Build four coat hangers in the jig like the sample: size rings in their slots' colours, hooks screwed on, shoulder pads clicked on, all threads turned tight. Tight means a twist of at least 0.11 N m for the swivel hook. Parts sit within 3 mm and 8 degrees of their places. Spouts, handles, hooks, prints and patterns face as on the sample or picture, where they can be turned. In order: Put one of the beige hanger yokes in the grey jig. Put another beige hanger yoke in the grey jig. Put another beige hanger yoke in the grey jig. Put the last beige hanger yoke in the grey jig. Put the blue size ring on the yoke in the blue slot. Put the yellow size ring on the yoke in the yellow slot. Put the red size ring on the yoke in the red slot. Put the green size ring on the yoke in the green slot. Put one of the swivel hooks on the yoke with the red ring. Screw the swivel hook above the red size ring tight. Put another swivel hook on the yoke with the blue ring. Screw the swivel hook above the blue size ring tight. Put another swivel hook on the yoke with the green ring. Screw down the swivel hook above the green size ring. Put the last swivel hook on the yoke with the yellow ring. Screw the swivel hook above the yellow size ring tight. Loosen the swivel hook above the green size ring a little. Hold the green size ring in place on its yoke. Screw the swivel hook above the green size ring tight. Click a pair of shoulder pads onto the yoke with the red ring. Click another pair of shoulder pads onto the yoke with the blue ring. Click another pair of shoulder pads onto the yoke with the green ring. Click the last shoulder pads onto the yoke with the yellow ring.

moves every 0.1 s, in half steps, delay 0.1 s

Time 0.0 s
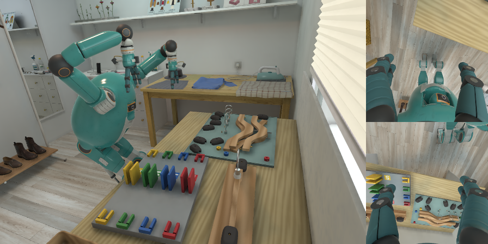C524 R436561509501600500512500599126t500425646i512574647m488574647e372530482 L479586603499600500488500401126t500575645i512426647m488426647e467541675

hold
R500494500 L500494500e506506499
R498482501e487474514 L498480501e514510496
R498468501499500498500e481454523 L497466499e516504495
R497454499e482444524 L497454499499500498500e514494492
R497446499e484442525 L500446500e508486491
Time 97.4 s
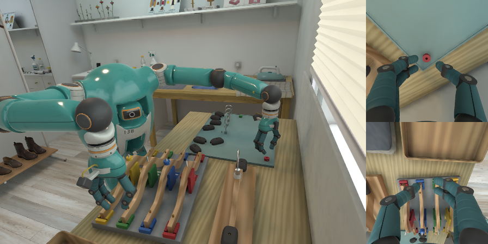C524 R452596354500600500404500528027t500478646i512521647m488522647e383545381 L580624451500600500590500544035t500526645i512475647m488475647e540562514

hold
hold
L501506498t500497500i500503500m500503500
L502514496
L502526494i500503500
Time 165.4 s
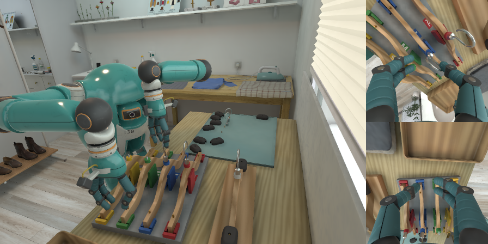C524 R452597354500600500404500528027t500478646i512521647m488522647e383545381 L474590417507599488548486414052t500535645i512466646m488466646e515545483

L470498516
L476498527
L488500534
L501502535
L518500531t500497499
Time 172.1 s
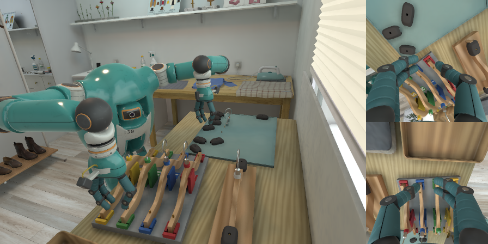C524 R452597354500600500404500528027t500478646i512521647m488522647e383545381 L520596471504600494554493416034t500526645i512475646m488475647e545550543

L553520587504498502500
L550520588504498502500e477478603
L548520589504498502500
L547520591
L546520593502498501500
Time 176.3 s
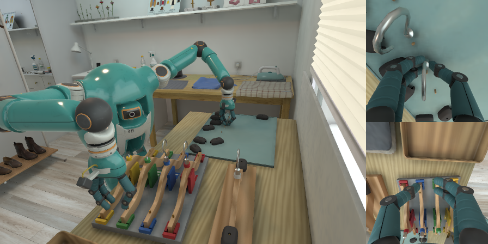C524 R452597354500600500404500528027t500478646i512521647m488522647e383544381 L554634543500600501570500428004t500511645i512488646m488492646e523535596

L500494500
L501484498
L497470490500502500500
L491458481499506502500
L484444465500512500500
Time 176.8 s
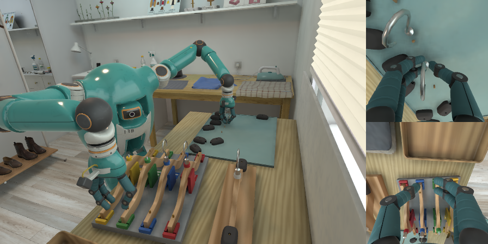C524 R452597354500600500404500528027t500478646i512521647m488522647e383544381 L554629541500600501569500427004t500511645i512488646m488492646e522534597

L480436449500516500500
L473434435500520500500
L468436426500524500500
L462444418499528502500
L460456414499528502500
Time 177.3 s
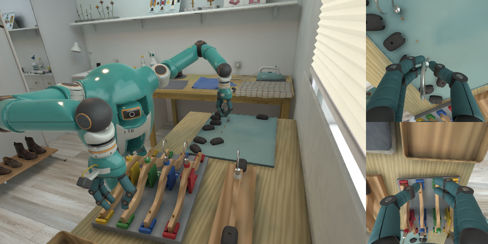C524 R452597354500600500404500528027t500478646i512521647m488522647e383544381 L547612525501600500554500416004t500511645i512488646m488492646e524534594

L456470413500530500500
L451482409500532500500e554540427
L447488407499534502500
L445490408500534500500
L442494409500532500500
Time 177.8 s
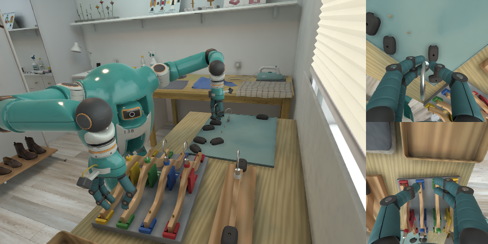C524 R452597354500600500404500528027t500478646i512521647m488522647e383544381 L533605500500600500525500403004t500511645i512488646m488492646e538545577

L441494411499532502500
L439492412499534502500
L436492413498534499500
L434492414498534499500e502510389
L431492415499534502500
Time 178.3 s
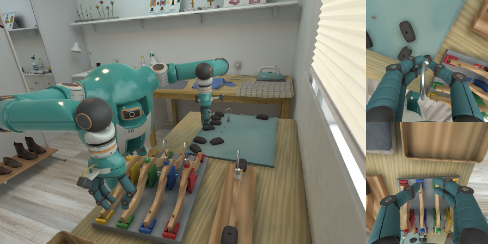C524 R452597354500600500404500528027t500478646i512521647m488522647e383544381 L517603476500600500494500400004t500511645i512488646m488492646e546554547

L429492419499534502500
L429492421500534500500
L428492423500534500500
L425492426498534499500
L422492427497534501500
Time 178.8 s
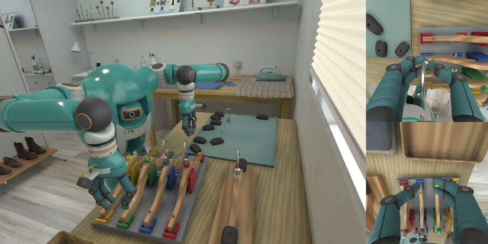C524 R452597354500600500404500528027t500478646i512521647m488522647e383544381 L497601454500600501462501408004t500511645i512488646m488492646e540555516

L421492429499532502500
L420492431500532500500
L420492432498534499500
L416492435498534499500
L417492438500532500500
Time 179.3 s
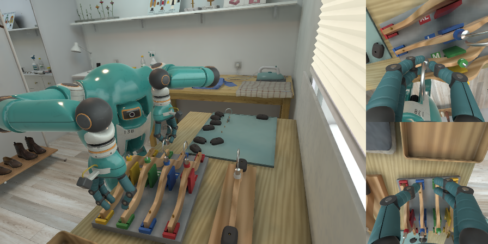C524 R452597354500600500404500528027t500478646i512521647m488522647e383544381 L475599435500600501434500425004t500511645i512488646m488492646e525554491

L427494446499528502500
L438496455497524501500
L456496469498516499500
L475496483500510500500
L489498491
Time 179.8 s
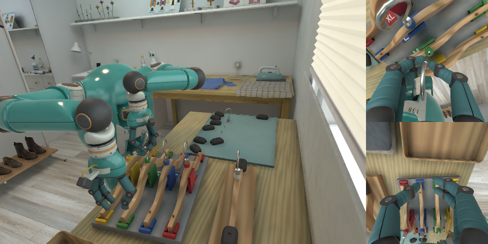C524 R452597354500600500404500528027t500478646i512521647m488522647e383545381 L458597422500600501419501441004t500511645i512488646m488492646e508552477

hold
hold
hold
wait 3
L502502501498500499500
L503504499496502498500
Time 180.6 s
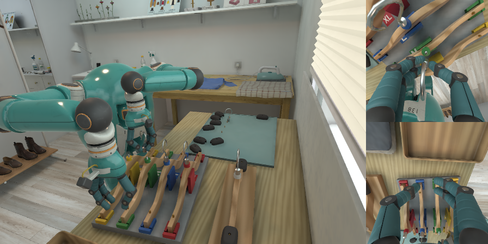C524 R452597354500600500404500528027t500478646i512521647m488522647e383545381 L457597422500600500419500442004t500511645i512488646m488492646e507551476

L504504495497502497500
L503504493495502496500
L503506493495502496500
L504506495495502496500
L502506494495502496500
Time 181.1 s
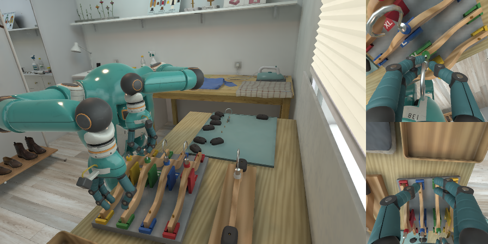C524 R452597354500600500404500528027t500478646i512521647m488522647e383545381 L458599420503600496418501443004t500511645i512488646m488492646e507551476

L502506494495500496500
L502508496497500497500
L503508499
L500510500
L500510500
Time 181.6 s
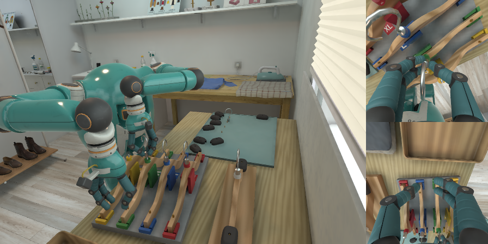C524 R452597354500600500404500528027t500478646i512521647m488522647e383545381 L459601419506600494417501444004t500511645i512488646m488492646e507552476

L500510500
L500508500
L500506500
hold
hold
L500502500500522500500i500511495m500506497
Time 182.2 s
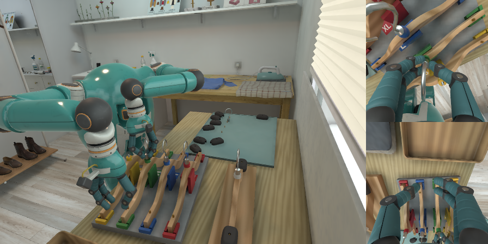C524 R452596354500600500404500528027t500478646i512521647m488522647e383544381 L459603419506600494417501444004t500511645i512488646m488492646e507553476

L500502500500544500500
L501502503500554500500
L501502503500562500500
L501502503500570500500
L502502501500578500500
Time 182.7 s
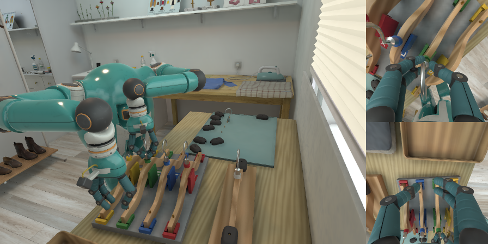C524 R452597354500600500404500528027t500478646i512521647m488522647e383545381 L459603420503600492402501480003t500511645i512488646m488493645e509554477

L504502502500586500500
L504502502500592500500
L504502502500594500500m500504499
L504502502500594500500
L504502500501590498500
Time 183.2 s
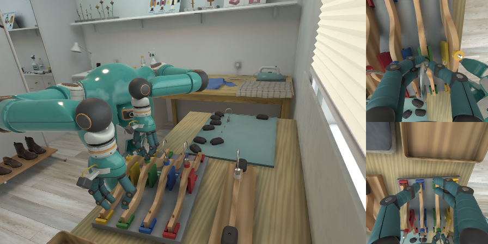C524 R452597354500600500404500528027t500478646i512521647m488522647e383545381 L460603420495600492418501557003t500511645i512488646m488493645e512555479

L503502499501584498500
L503502499500574500500
L503502499500566500500
L503502499500558500500
L503502499500548500500t500492497i500508497m500503499
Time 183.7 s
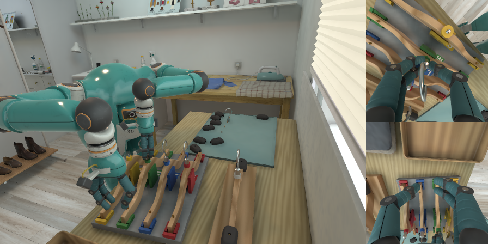C524 R452597354500600500404500528027t500478646i512521647m488522647e383545381 L460603420491600497479501598003t500511645i512488646m488493646e512556479

L502502501500528500500t500497499i500503499m500501500
L500502500t500501500i500499500m500499500
Lt500502500i500498500m500498500
Lt500503500i500497500m500496500
Lt500504500i500496500m500495500
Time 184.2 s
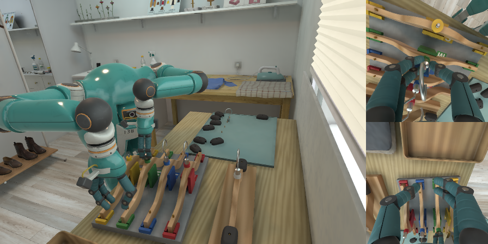C524 R452597354500600500404500528027t500478646i512521647m488522647e383545381 L460603420491600499503501600007t500513645i512486646m488492646e511556479

Lt500505500i500495500m500491501
Lm500490501
Lt500503500i500499500m500495500
Lm500498500
hold
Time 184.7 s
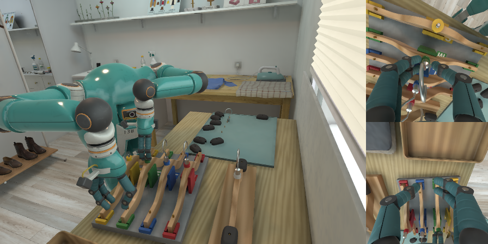C524 R452597354500600500404500528027t500478646i512521647m488522647e383545381 L460603420491600499502501600020t500518645i512481646m488482646e511556479

hold
L500496500t500506500i500495500m500495500
L500490500t500514500i500487500m500487500
L500482500503500499500t500515500i500485500m500485500
L499476497507500494500
L498472495512502492500
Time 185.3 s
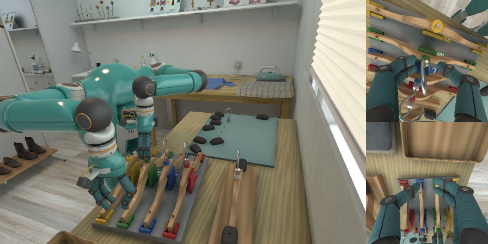C524 R452597354500600500404500528027t500478646i512521647m488522647e383545381 L461600420492600500502500600046t500532645i512469646m488469646e511555479

L496472490517502490500
L496474488520500489500
L497474486514500493500e454460481
L499474487506500496500
L501478487
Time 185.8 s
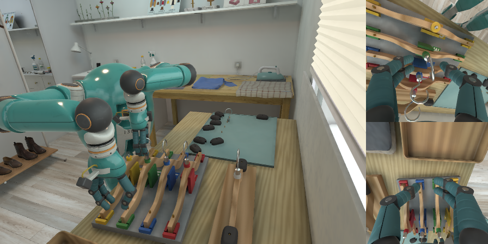C524 R452596354500600500404500528027t500478646i512521647m488522647e383544381 L460593417500599514502486599052t500535645i512466646m488466646e499546473

L499488491
hold
hold
hold
L508496497
L515494491
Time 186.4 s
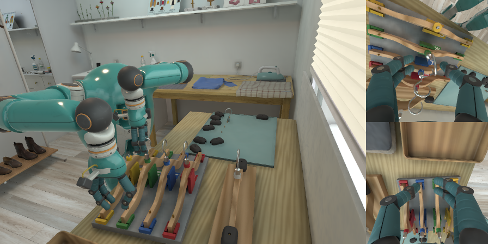C524 R452597354500600500404500528027t500478646i512521647m488522647e383544381 L460590416500599514502486599052t500535645i512466646m488466646e496543472

L522494483
L522498477
L514500471
L501502466
L490502468
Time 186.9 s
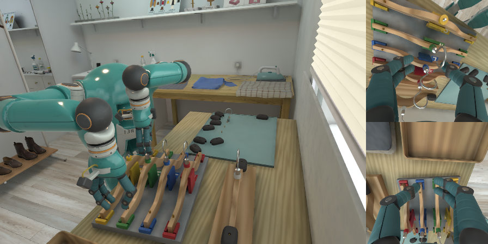C524 R452597354500600500404500528027t500478646i512521647m488522647e383544381 L464589411500599514502486599054t500536645i512466646m488466646e493543470

L476500473t500498500
L467500484
L465500496t500497500
L466498510
L471500523
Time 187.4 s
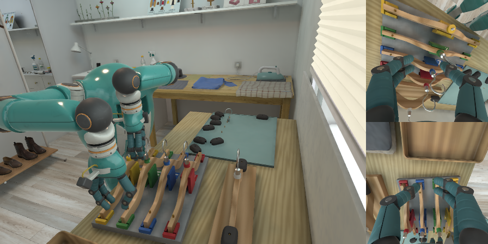C524 R452597354500600500404500528027t500478646i512521647m488522647e383544381 L458590405500599514502486599052t500535645i512466646m488466646e481542467

L485500531t500501500
L498500536
L512500533500500500500t500503500
L524500527
L533500516
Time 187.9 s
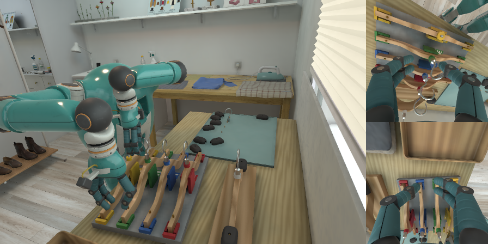C524 R452597354500600500404500528027t500478646i512521647m488522647e383544381 L455589413500599514502486599050t500533645i512466646m488466646e491543470

L536500502t500502501
L535500488t500502501
L529500477
L515500469
L501500466
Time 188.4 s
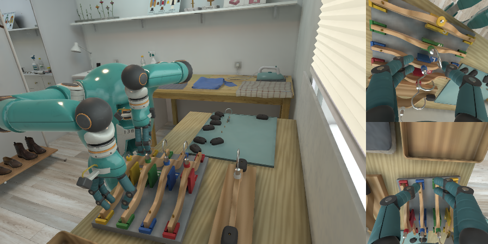C524 R452597354500600500404500528027t500478646i512521647m488522647e383544381 L464589412500599514502486599054t500537646i512466646m488466646e495543471

L488500467
L476500473t500497499
L467500484
L465500496t500497499
L466500510t500498500
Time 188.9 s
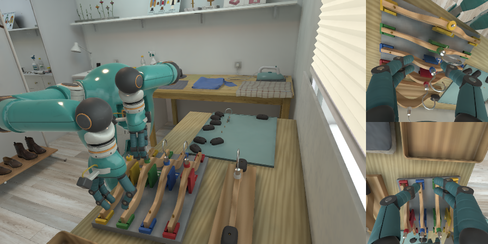C524 R452597354500600500404500528027t500478646i512521647m488522647e383544381 L460589405500599514502486599053t500536645i512466646m488466646e482543467

L471500523
L484500533
L498500536
L512500533t500502500
L524500527t500503500
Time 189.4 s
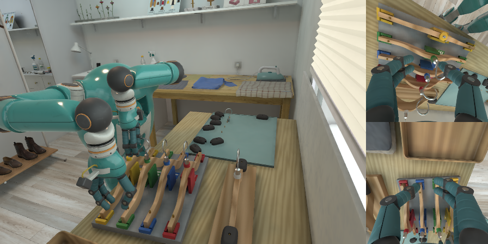C524 R452597354500600500404500528027t500478646i512521647m488522647e383544381 L454589411500599514502486599050t500532645i512466646m488466646e488542469

L533500516
L536500502t500503500
L535500488
L529500477
L517500470
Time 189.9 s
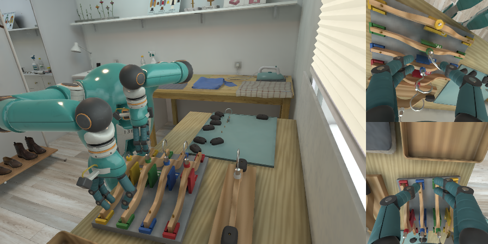C524 R452597354500600500404500528027t500478646i512521647m488522647e383544381 L462589414500599514502486599053t500536645i512466646m488466646e496543472

L501500466t500500501
L488500467
L476500473t500498500
L467500484t500496500
L463500496
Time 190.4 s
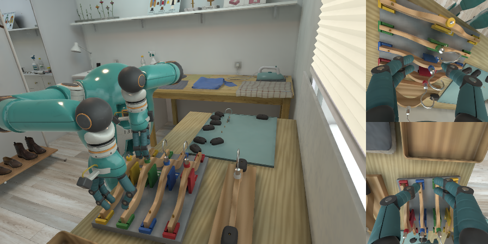C524 R452597354500600500404500528027t500478646i512521647m488522647e383544381 L462589406500599514502486599056t500538646i512466646m488466646e485543468

L466500510t500497499
L471502523
L484504533
L496506535t500501500
L509504532t500502500
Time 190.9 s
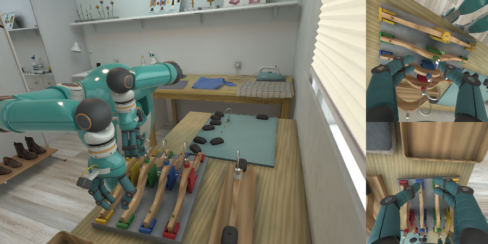C524 R452597354500600500404500528027t500478646i512521647m488522647e383544381 L454590409500599514503486599050t500532645i512466646m488466646e486543468

L518502525t500503501
L524500516
L523500507t500504501
L521502502
L520502498t500505501
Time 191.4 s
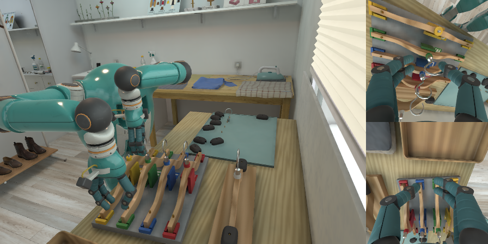C524 R451597354500600500404500528027t500478646i512521647m488522647e382544381 L458590415500599514502486599049t500532645i512466646m488466646e495543471

L519500497t500506501
L516502498
Lt500505500
hold
L513500499
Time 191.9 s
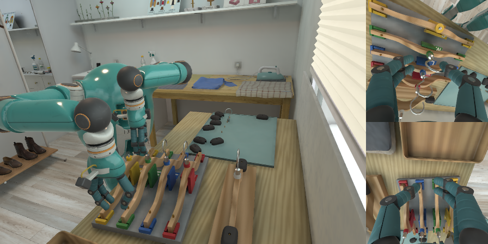C524 R451597354500600500404500528027t500478646i512521647m488522647e382544381 L460590414500599514502486599052t500535646i512466646m488466646e495543471

hold
hold
L506500500
L500500500500500500500
L496498500
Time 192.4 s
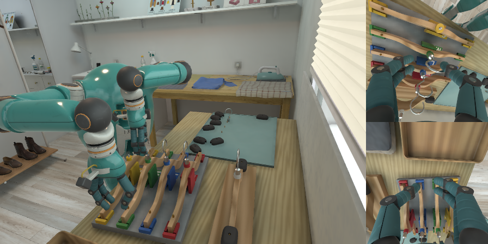C524 R451597354500600500404500528027t500478646i512521647m488522647e383544381 L459590414500599514501486599053t500536645i512466646m488466646e495543471

L493496501500502500500
L488494502
L487490501t500499500
L495478507500498500500t500497500e500478504
L506466511500490500500t500496500i500504500m500504500e510464513
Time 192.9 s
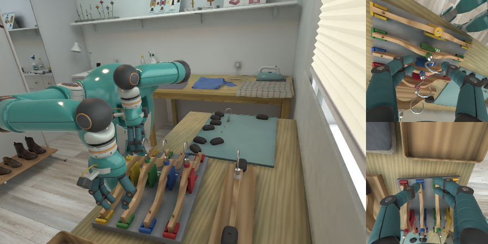C524 R452597354500600500404500528027t500478646i512521647m488522647e383544381 L457588415500599514502486599055t500538646i512466646m488466646e493543471

L523458522498480499500t500489500m500505500e530458523
L538456533498472499500t500495500i500505500e548452537
L555464546498462499500t500495500i500504500m500505500e566460549
L565476557500452500500t500496500i500504500m500505500e582480559
L573494565497446501500i500504500e589488569
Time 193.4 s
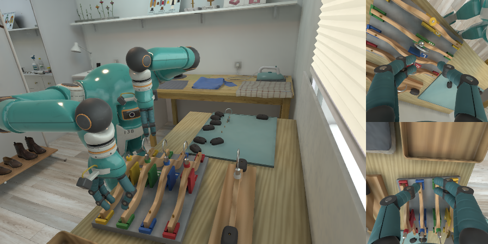C524 R452596354500600500404500528027t500478646i512521647m488522647e383545381 L467578424498599512475488596041t500529646i512471646m488472646e504532479

L576512568497444501500t500497499i500502500m500501500
L577518570498442499500t500493498i500505499m500505499
L575522574500440500500t500498500i500501500m500501500
L573522575500440500500t500495499i500504499m500504499
L573522575501440498500t500503501i500500501m500499501
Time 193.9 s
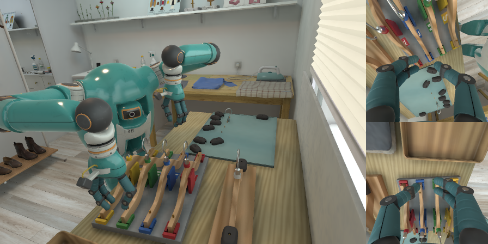C524 R452597354500600500404500528027t500478646i512521647m488522647e383544381 L487582443492599507428490569030t500523645i512475646m488476646e527531501

L570522576499440497500e547498601
L570522578499442497500t500504501e541506605
L569520580501442498500
L567520579501440498500
L566526581501440498500
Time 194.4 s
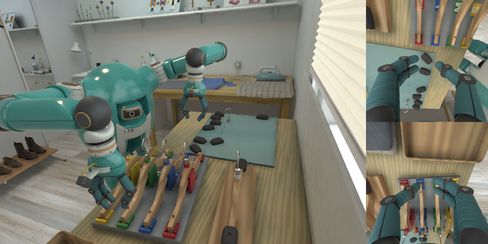C524 R452596354500600500404500528027t500478646i512521647m488522647e382544382 L507588465492600501402492520034t500526645i512475647m488475647e540533529

L565522583501440498500
L562522586501440498500
L560522585501440498500
L559522587502440496500
L557522588502440496500
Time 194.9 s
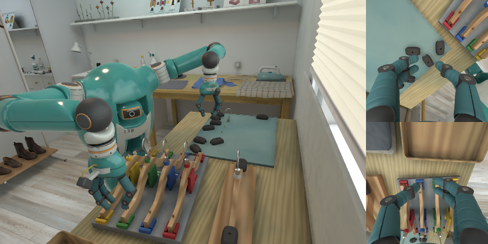C524 R452597354500600500404500528027t500478646i512521647m488522647e383544381 L524594488494600497408493462034t500526646i512475647m488475647e541535560

L554522589501440498500
L553522591503440499500
L552522590503442499500
L550522590503442499500
L547522591503442497500
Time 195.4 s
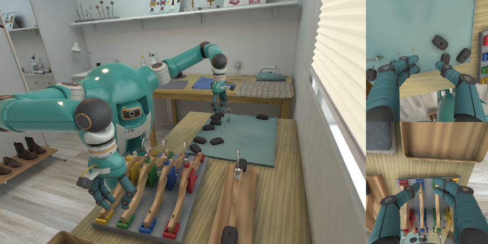C524 R452597354500600500404500528027t500478646i512521647m488522647e383544381 L539601513497600497443496418034t500526646i512475647m488475647e531535586

L546522593503442497500e450500559
L546522594503440499500e449502555
L544522594503442499500e452500547
L543520595503442499500
L539522594503444499500
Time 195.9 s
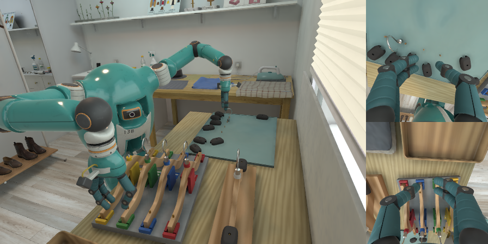C524 R452596354500600500404500528027t500478646i512521647m488522647e382544381 L551607538500600498496498400034t500526646i512475647m488475647e517535602

L533520583503450499500
L527516567502460501500
L518510546502472501500
L512506529503482499500
L505502513
